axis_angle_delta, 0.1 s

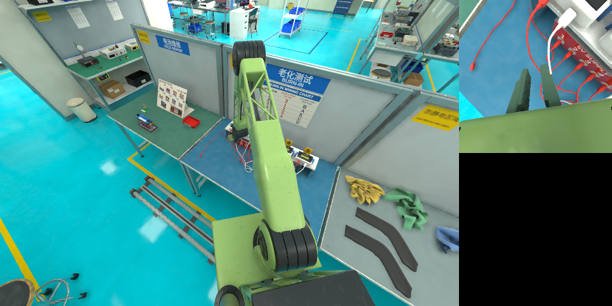R 855 12 156, 49 12 -87, 25 -97 1, 21. Base. Head -10 52. Camera 14 181 1088, 61 -11 -79, -17 -99 0

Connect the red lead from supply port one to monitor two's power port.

position: 1.4 5.4 -0.7; rotation: 0.04 -0.01 1.00 14.3
base: 0.0 0.0 0.0
